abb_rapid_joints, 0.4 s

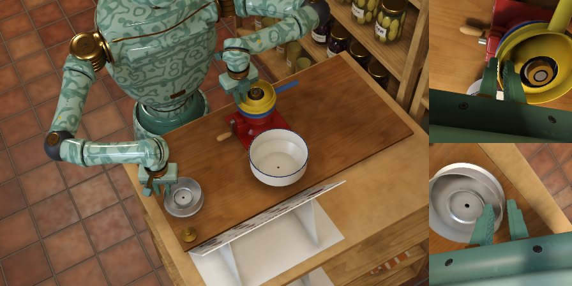R joints 87 42 -72 102 -145 122 42, 535 -209 70, 0 -1 -100, -46 -89 1, 20. L joints 116 38 -87 124 141 -114 -54, 415 125 182, 0 0 -100, -2 100 0, 10. Torso joints 196. Base. Camera 1457 -351 1533, -56 20 -81, 44 89 -8
T_ROB_R: MoveAbsJ [87.1,42.0,-71.9,101.7,-144.6,122.4,42.0], vmax, fine, tool0;
T_ROB_R: g_MoveTo 19.8;
T_ROB_L: MoveAbsJ [116.4,37.9,-86.7,124.3,141.0,-114.3,-54.1], vmax, fine, tool0;
T_ROB_L: g_MoveTo 9.8;
Set_torso [196.4];
Set_base [0.0,0.0,0.0];

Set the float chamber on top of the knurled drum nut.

T_ROB_R: MoveAbsJ [84.5,41.9,-72.0,101.0,-145.2,119.8,42.6], vmax, fine, tool0;
T_ROB_L: g_MoveTo 9.9;
